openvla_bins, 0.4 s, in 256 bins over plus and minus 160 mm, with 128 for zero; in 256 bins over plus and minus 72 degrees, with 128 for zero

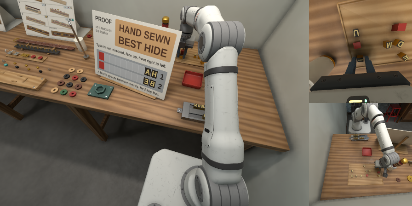R 164 -289 819, 0 56 83, 94 29 -20, 26. Base. Camera 541, 0 -56 -83

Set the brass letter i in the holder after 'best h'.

128 128 128 128 128 128 24 128 128 128
